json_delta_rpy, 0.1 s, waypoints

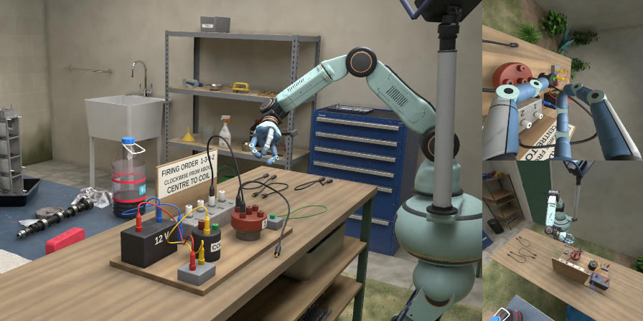R 456 374 1120, -31 85 -43, 42 53 74, 20, tips 0 -34 147, 9 5 147, -9 5 147. Base. Camera -277 1820 1491, 48 -85 -24, -87 -50 3

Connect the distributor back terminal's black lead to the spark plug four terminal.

{"arm": {"position": {"x": -22.8, "y": 18.3, "z": -0.7}, "rotation": {"roll": -6.3, "pitch": -11.3, "yaw": 13.1}, "thumb": {"thumb_x": 0.0, "thumb_y": 0.3, "thumb_z": 0.0}, "index": {"index_x": 0.2, "index_y": -0.6, "index_z": -0.3}, "middle": {"middle_x": 0.5, "middle_y": -0.1, "middle_z": -0.4}}, "base": {"forward": 0.0, "left": 0.2, "turn_left": 0.0}}
